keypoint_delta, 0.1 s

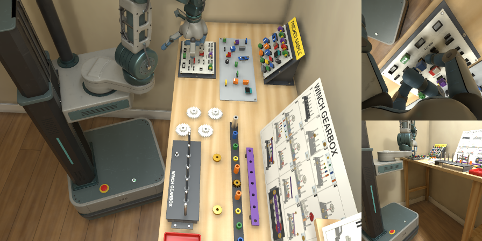R 44 881 1012, 0 100 0, 100 0 -5, 80, tips 0 -122 139, 22 0 157, 0 -23 105, -22 0 157. Base. Camera 1725, -1 81 59, 100 1 0

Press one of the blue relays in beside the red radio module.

R500492501495499500504499499t500497497i500500500m500500500r500500500
